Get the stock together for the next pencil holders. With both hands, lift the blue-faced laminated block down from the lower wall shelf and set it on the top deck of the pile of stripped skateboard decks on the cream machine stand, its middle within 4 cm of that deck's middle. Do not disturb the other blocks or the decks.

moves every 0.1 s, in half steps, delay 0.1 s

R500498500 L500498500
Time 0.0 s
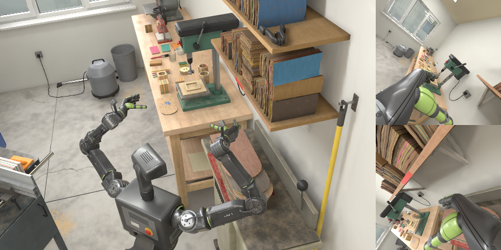C537 R518768600465519592593515533096t515488623i521606624m504606625r487607622l472604602e547816520 L413767662589513543543504410096t515512623i521394624m504394625r487393622l472396602e335819639

Rt507504501i500503499m500501500
Rt537527501i501509496m500509499r500504499
Rt558557487i503525486m500522495r499513495l497504497
Rt551582467i505531479m500539482r497528485l494509493
Rt512589453i505530475m500536479r495531480l490516486
Rt486563463i503515485l491516485
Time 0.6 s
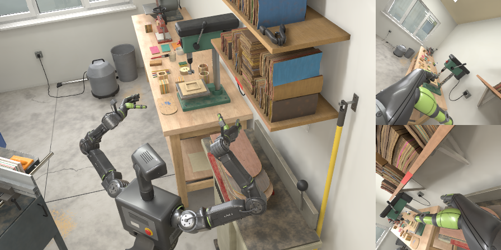C537 R518767600465519592593515533075t573538613i524627613m504629620r486621616l470606601e547816520 L413767662589513543543504410096t515512623i521394624m504394625r487393622l472396602e335819639

Ri501505495m501508493r498509492l494508492
Rt488510496i500499500m501500499l497503496
Ri499481511m500488509r501495504l499500499
Rt501498501i497457512m500463516r502477513l501492504
Rt504495503i497448503m500447509r503454512l504473508
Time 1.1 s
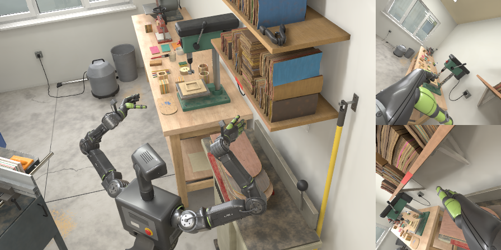C537 R518767600465519592593515533026t560601576i526636604m505648606r483641602l461617592e547816520 L413767662589513543543504410096t515512623i521394624m504394625r487393622l472396602e335819639

Rt503496503i498461493m501448498r503450503l506458502
Rt504497502r502462494l505464495
Ri500494496
Rt501499500m500496498r500493496
Rr500497497l501497497
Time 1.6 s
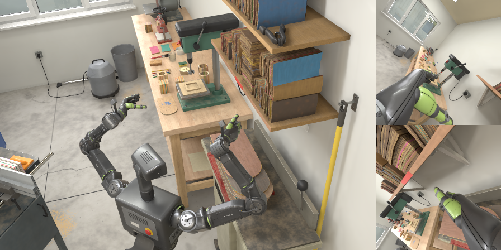C537 R518767600465519592593515533000t564596580i523581605m505586612r487581608l468572594e547816520 L413767662589513543543504410096t515512623i521394624m504394625r487393622l472396602e335819639

Rr500498498 Lt507496501i500497499m500499500
Lt537474501i501491496m500491499r500496499
Lt558443487i503475486m500478495r499487495l497496497
Lt551418467i505469479m500461482r497472485l494491493
Lt511411453i505470475m500464479r496469480l490484486
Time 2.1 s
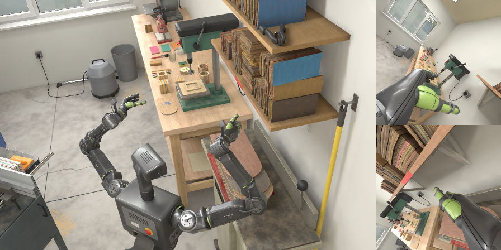C537 R518767600465519592593515533000t564596579i523581605m505584611r487578606l469569591e547816520 L413767662589513543543504410090t551490624i522386620m504384624r487388620l471395602e335819639

Lt486437463i503485485m500480487r496478484l491484485
Lt480467480m500491491r498489489l493487486
Lt486487492i500497496m501496496r499496495l497494493
Lt492495497
R501496498 L501496498l499498497
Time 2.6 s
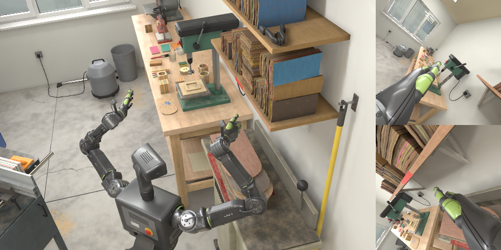C537 R518767600465519592593515533000t564596579i523581605m505584611r487578606l469569591e547816520 L413767662589513543543504410030t560399576i526360601m504348603r483357599l461379588e335819639

R501486498e500486500 L501486498t498499500e500486500
R498472499e501472498 L501470498e498472499
R498460499e500460500 L500458500e500460500
R501450498e499454504 L498450499e504456501
R500446500e498452506 L498448499e504452501
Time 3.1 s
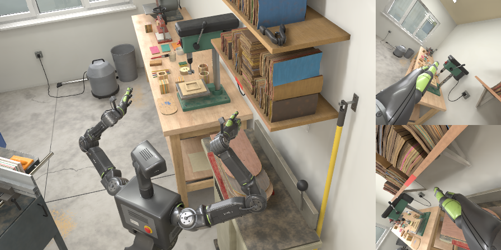C537 R518762600465519592593515533000t564596579i523581605m505584611r487578606l469569591e547811520 L413761662589513543543504410028t556396575i526360601m505346602r483356598l461379588e336813639

R500450500e499454502 L501452498e502454501
R501456498e501456498 L501456498e500456500
R501456498e501456498 L501454498e500456500
R501456498e500458500 L498454499e498458499
R501458498e500460500 L498458499e498460499
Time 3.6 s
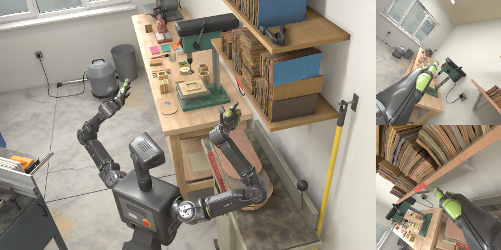C537 R518749600465519592593515533000t564596579i523581605m505584611r487578606l469569591e547798521 L413748662589513543543504410028t556396575i526360601m505346602r483356598l461379588e336801639

R498458499e500458500 L498458499e500460500
R498456499e500458500 L501458498e500458500
R499456497e500458500 L501458498e500458500
R501458498e501460498 L499458497e498460499
R499464497e501464496 L499462497e496464499
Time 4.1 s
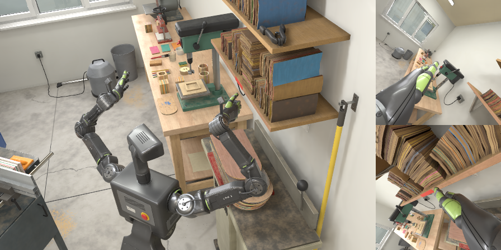C537 R518737600465519591593515533000t564596579i523581605m505584611r487578606l469569591e547786521 L413737663589513543543504410028t556396575i526360601m505346602r483356598l461379588e336789639

R499474497e504472493 L499474497e494472498
Le494488500
hold
hold
hold
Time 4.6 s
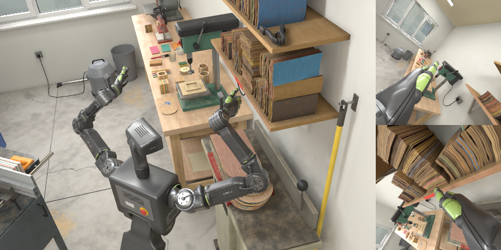C537 R519732601465519592593515533000t564596579i523581605m505584611r487578606l469569591e548781520 L413732663589513543543504410028t556396575i526360601m505346602r483356598l461379588e335783639

hold
R495488477503502499500 L516480484506504502500
R493480458503504497500 L535464472512510502500
R493472439504506495500 L551450460518516502500i501497496
R493468428506506494500 L563442451520518503500
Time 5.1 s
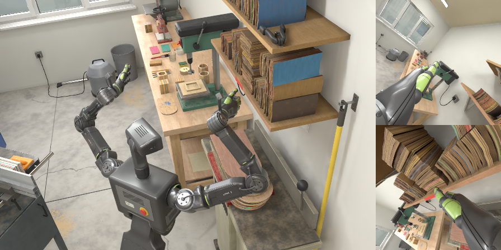C537 R518730595467519592594513531000t564596579i523581605m505584611r487578606l469569591e547780518 L418727659591512540539510408028t556396575i526360601m505346602r483356598l460379588e338781640

R494464424507506492500 L566440448522520503500
R496464425507508492500 L565442446522520503500e542460501
R498464425507508492500 L565444446522520503500e541460497
R499462428507508492500 L565446444522520503500
R503460429507508492500 L566452442524522504500
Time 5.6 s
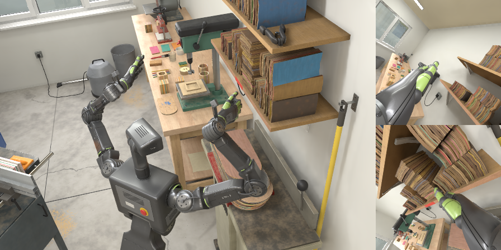C537 R517720575475514596597504525000t564596579i523581605m505584611r487578606l469569591e545776511 L437711644597509524520530407028t556396575i527360601m505346602r483356598l460379588e350770641

R507460430507508492500 L567456440524522504500
R513460430510510491500 L568464441525522502500
R517460432510512491500 L570472437525522502500e546476496
R522460436510512491500 L570482435524522504500e544478496
R525458439510510489500 L571488433524522504500e547482497
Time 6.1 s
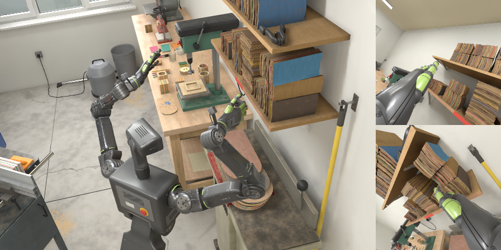C537 R521710557485509598599494516000t564596579i523581605m505584611r487578606l469569591e542773505 L456702627599509506500551414028t556396575i527360601m505346602r483356598l460379588e364762641

R532458443510512489500 L571494433524524504500e551486498
R539458448510512489500 L569496433525524502500e551488498
R543458453511512487500 L565496431525522502500
R549460460511514487500 L566498429524522504500
R555464468512514489500 L565498425524522504500
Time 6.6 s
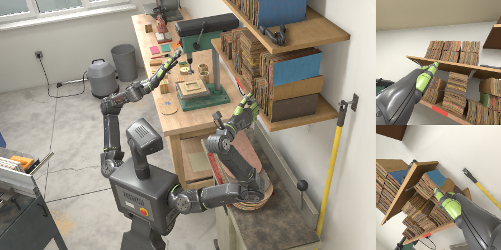C537 R532698542496501600598482504000t564596579i523581605m505584611r487578606l469569591e540772501 L476701607598514487481570431028t556396575i527360601m505346602r483356598l460379588e378757639

R560466478512514489500 L562496424522522503500e555484481
R565468488510512489500 L559496425522520503500e553482475
R566470497510512489500 L558496422522520503500e556482472
R568474506510512489500 L558496422522522503500e559484469
R568476512510510491500 L558496422522522503500e558484465
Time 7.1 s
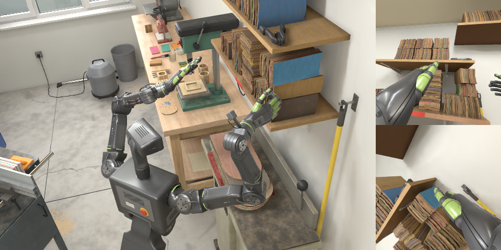C537 R551690538507491599596472491000t564596579i523581605m505584611r487578606l469569591e542775500 L494700585593522472466581453028t556396575i527360601m505346602r483356598l460379588e394753634

R568478517509510492500 L558498420523520501500e558484458
R568480519509510492500 L555496419523520501500
R563484519507508492500 L548496425520518503500
R555486518507508492500 L544496432516516503500
R541488516 L533498446514514503500e532486454
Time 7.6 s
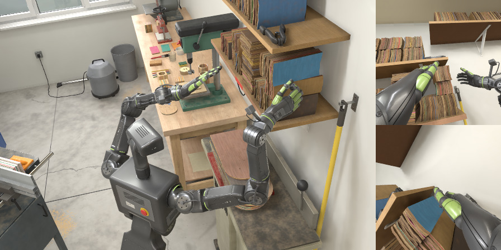C537 R571685542513484598592466482000t564596579i523581605m505584611r487578606l469569591e544778502 L510700563586532461457587478028t556396575i527360601m505346602r483356598l460379588e409749622

R528490511503504497500 L522498461510510501500e514482458
R510492508 L507496479e506488475
hold
R494496500 L496496501501500498500
L496498501
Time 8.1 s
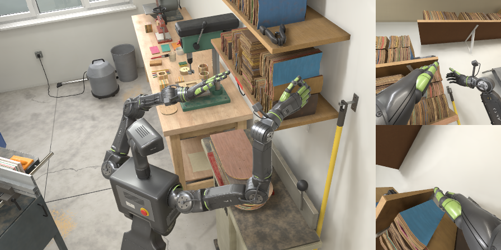C537 R577683545515481597591464479000t564596579i523581605m505584611r487578606l469569591e544778504 L514700556583536457455588486028t556396575i527360601m505346602r483356598l460379588e413746614

hold
hold
hold
R492496497
R491494497 L492496499
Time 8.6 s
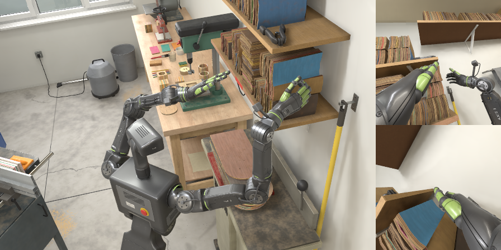C537 R577683544515481597591464479000t564596579i523581605m505584611r487578606l469569591e544778504 L515700556583535457455588486028t556396575i527360601m505346602r483356598l460379588e413746614

hold
R494496500
L494498498
hold
R499496502501500498500
R515494513501500496500 L496498499
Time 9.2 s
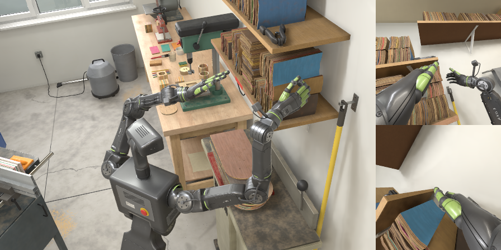C537 R576683544515481597591464479000t564596579i523581605m505584611r487578606l469569591e544778504 L514700556583535457455588486028t556396575i527360601m505346602r483356598l460379588e413746614

R530494529502500494500 L498498499e495492490
R547494541503500492500 Le492490487
R560492548503500492500 L497496501
R566492550502500494500 L498498499e496492488
R566490550 L498498499e494490485
